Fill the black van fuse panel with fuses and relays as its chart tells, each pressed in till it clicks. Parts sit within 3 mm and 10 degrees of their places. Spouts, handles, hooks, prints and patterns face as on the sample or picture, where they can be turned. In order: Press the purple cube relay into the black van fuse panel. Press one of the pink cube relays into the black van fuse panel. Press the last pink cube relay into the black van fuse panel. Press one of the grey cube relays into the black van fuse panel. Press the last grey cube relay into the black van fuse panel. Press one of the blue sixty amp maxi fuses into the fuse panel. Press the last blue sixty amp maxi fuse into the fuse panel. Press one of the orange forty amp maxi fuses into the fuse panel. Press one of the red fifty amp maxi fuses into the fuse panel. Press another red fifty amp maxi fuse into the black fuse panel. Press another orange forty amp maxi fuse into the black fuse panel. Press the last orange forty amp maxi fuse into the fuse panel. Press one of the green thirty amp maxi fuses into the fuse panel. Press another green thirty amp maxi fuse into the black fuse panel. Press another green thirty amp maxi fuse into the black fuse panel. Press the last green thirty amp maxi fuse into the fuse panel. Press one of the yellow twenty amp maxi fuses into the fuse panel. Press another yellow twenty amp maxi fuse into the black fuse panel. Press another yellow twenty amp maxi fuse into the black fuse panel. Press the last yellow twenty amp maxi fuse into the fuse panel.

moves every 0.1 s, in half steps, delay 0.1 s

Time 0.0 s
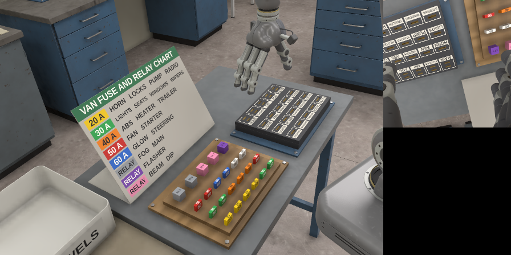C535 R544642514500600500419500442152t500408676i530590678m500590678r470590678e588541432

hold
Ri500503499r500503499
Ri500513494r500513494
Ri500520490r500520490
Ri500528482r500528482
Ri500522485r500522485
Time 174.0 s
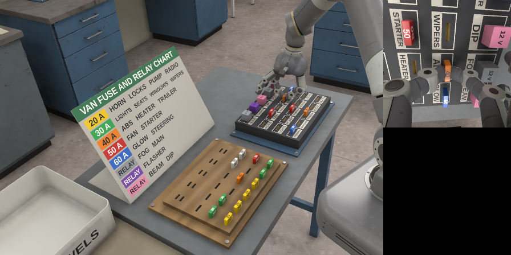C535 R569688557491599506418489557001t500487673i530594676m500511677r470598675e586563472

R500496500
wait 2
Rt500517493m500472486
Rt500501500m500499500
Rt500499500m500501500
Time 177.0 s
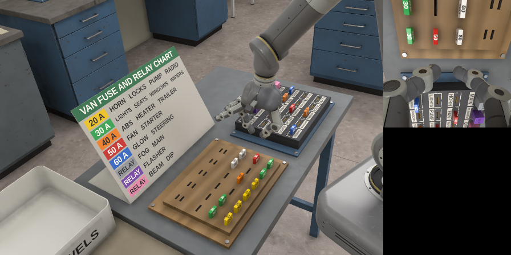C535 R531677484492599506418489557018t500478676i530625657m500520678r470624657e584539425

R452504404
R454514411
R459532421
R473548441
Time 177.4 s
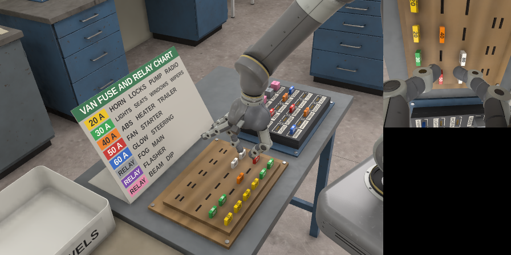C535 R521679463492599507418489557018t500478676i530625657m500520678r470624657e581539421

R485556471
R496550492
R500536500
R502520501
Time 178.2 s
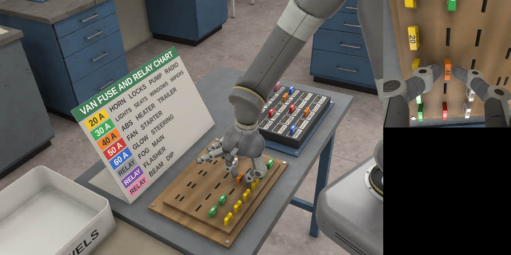C535 R518692458491599506418490557018t500478676i530625657m500520678r470624657e572542426

Rt500505500m500495500
hold
Rm500495500
Rt500505500m500495500
Rt500504500m500495500
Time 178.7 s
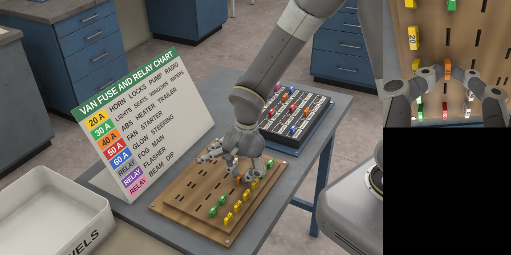C535 R518692458491599506418490557008t500483676i530625657m500515678r470624657e572542426

Rt500505500m500495500
Rt500506497m500489495r500499501
Rt500519491i500496503m500469483r500495505
Rt500530482i500493506m500454467r500493506
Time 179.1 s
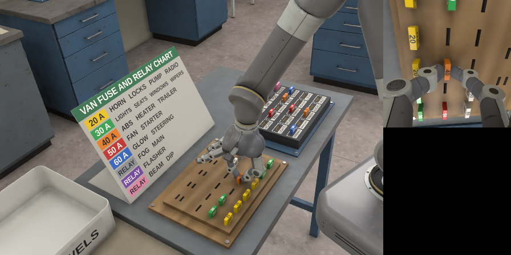C535 R518692458491599506418490557003t500485676i530624658m500512678r470623658e573542426

Rt500533480i500492507m500451464r500492506
R500492500t500533480i500492506m500451464r500492506
R500478500i500492506r500492506
R501456503i500492506r500492505
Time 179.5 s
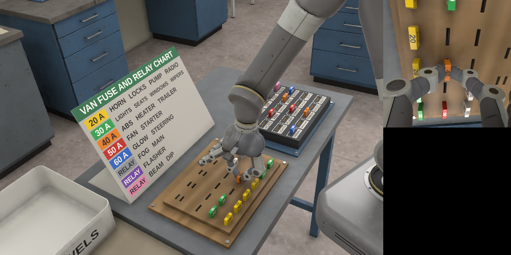C535 R518690458491599506418490557001t500487675i530614666m500512677r470614666e574541424

R505430508i500492505r500492505
R518426528i500492505r500492505
R537442556i500496502r500492505
R550466578i500495503r500492505
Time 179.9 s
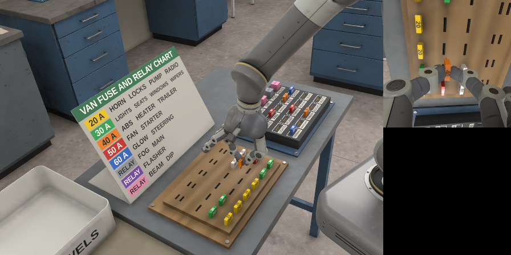C535 R522676464491599506418489557001t500487675i530605672m500512677r470604672e585538418

R558486587
R561498590i500495503r500496502
R561502590
R561502590
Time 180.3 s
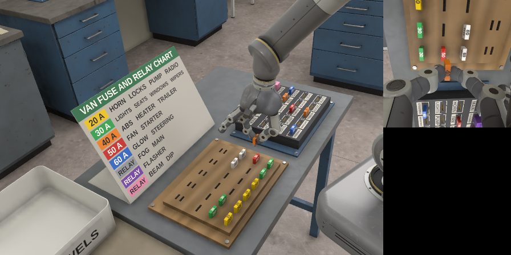C535 R535674484491599505418490557001t500487674i530601674m500512677r470598675e587538423

R559500590
R559500590r500499500
R560500592
R559500590
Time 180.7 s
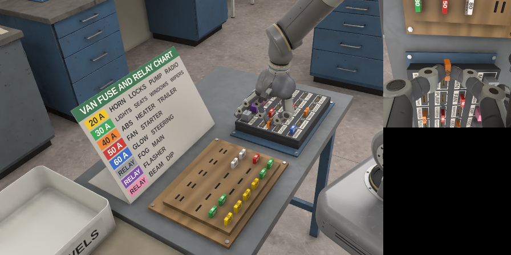C535 R549674504491599505418490557001t500487674i530600674m500512677r470597676e587541432

R559500590r500498501
R559500590
R561500590
R561500590
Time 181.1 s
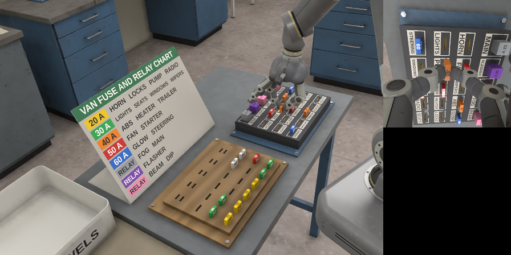C535 R562674524491599505418490557001t500487674i530600674m500512677r470595676e587545444

R559500590
R558502587
R556506584
R546516568
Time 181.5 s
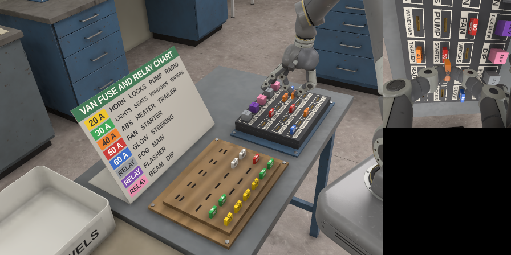C535 R576675543491599505418490557001t500487674i530600674m500512677r470595677e590551457

R529534543
R514540520
R502534505
R500520500
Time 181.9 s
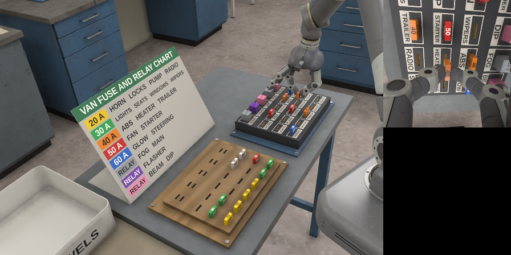C535 R580682549491599505418490557001t500487674i530600674m500512677r470595677e590556465

hold
hold
hold
R500506500
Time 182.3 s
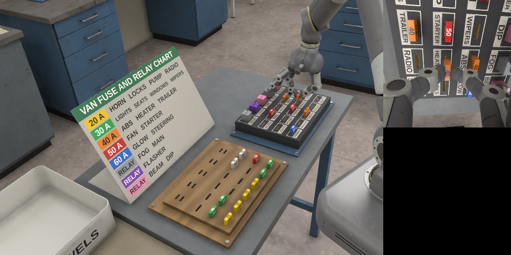C535 R580683549491599506418490557001t500487674i530600674m500512677r470595677e590557465

R500512500
R501516498
R501518498
R501524498
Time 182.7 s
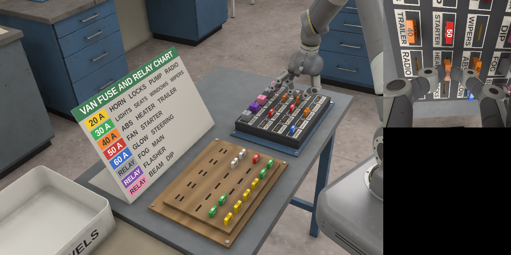C535 R580686549491599506418490557001t500487674i530600674m500512677r470595677e590558466

R501528498
R501532498
R500534500e491516514
R500536500e490516516
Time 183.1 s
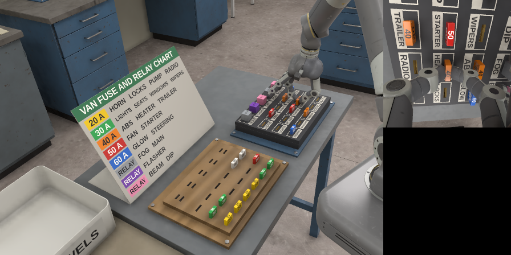C535 R580689549491599507418489557001t500488673i530600674m500512676r470595677e590559468

R500532500
R500518500
R500506500
R500498500
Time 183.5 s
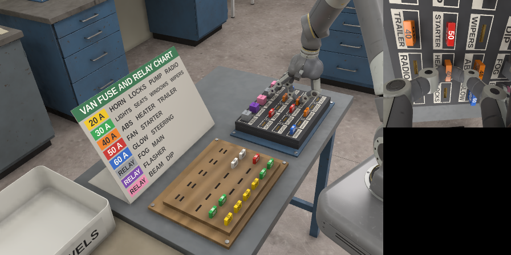C535 R580688549491599506418489557001t500488673i530600674m500512677r470595677e590558467

R500496500
R500496500
hold
R500496500
hold
R500500500
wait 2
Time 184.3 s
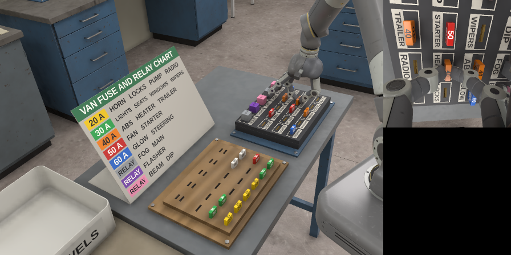C535 R580688549491599506418490557001t500487674i530600674m500512677r470595677e589558467

hold
Rt500528485m500456472
Rt500512495m500480491
Rt500499500m500500501
Rt500498500m500501500
Rt500497500m500502500
Rt500497499m500503499
hold
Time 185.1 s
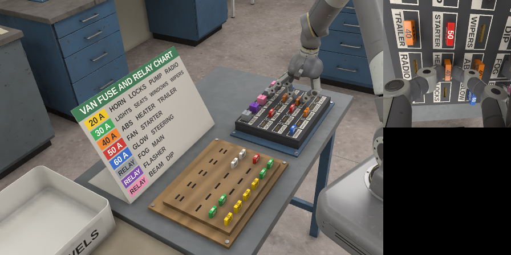C535 R580688549491599506418490557007t500484675i530600674m500515678r470595677e589558467

hold
R500498500t500498500i500508495m500502500r500510495
R500486500t500497502i500514491m500502501r500517491
R500470500t500497502i500515491m500502501r500521487
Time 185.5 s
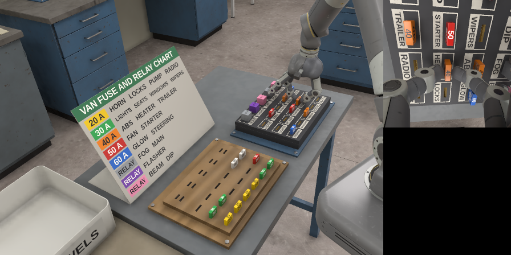C535 R580687549491599506418490557012t500482674i530606671m500518677r470602673e589558467

R490454486t500497502i500514490r500519486
R478444466t500498501i500511491r500513490
R462456441i500505496m500501500r500509492
R448482419i500505496r500506496
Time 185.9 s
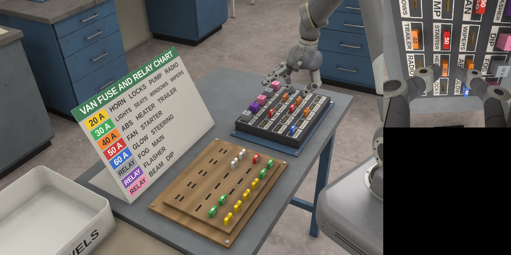C535 R575677542491599506418489557016t500479676i530618663m500519678r470621660e589551457

R440498412t500499500i500505496
R439502410i500505496
R439502410
R439500410i500503497
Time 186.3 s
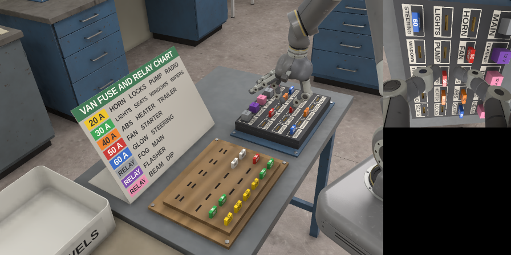C535 R562677522491599506418489557018t500478676i530623659m500519678r470625657e586545444

R439500410
R441500410i500501499
R440500412
R440500412
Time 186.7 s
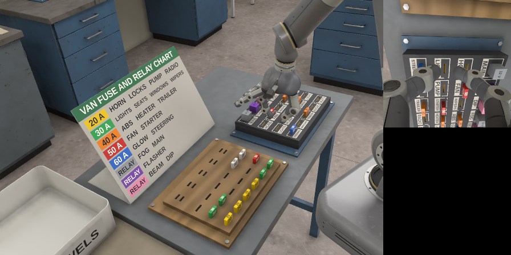C535 R548677502492599506418489557018t500478676i530625657m500519678r470625657e585541432

R441502410
R439502410
R440500412
R441500410
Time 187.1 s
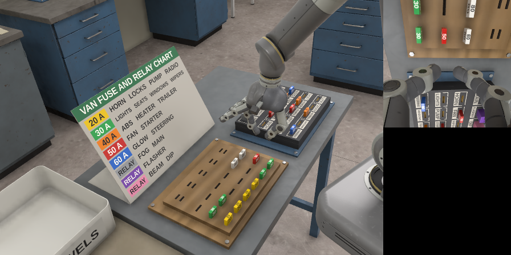C535 R534677482492599506418490557018t500478676i530625657m500519678r470625657e585539424

R441500410
R439502410
R439502410
R440500412
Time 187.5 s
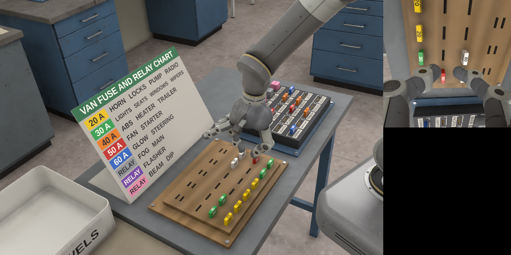C535 R521677462492599506418490557018t500478676i530625657m500519678r470625657e584538419

R440500412
R440504412
R445520418
R452538427
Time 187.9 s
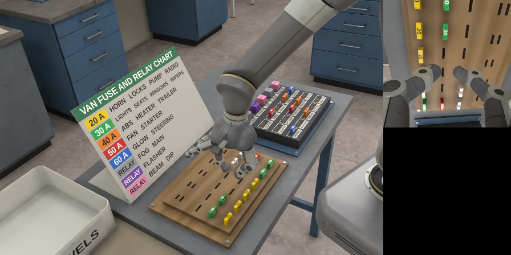C535 R508679443492599506418490557018t500478676i530625657m500519678r470625657e578539416

R468550454
R487556483
R499548497
R502532501
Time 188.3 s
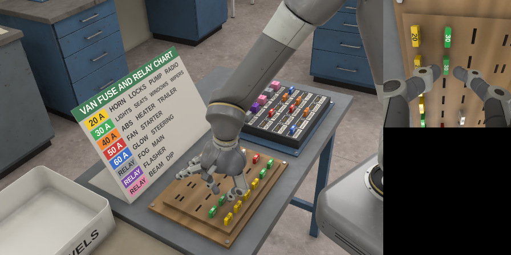C535 R503690437492600506418490557018t500478676i530625657m500519678r470624657e567543419

R502514501
R502504501
hold
hold
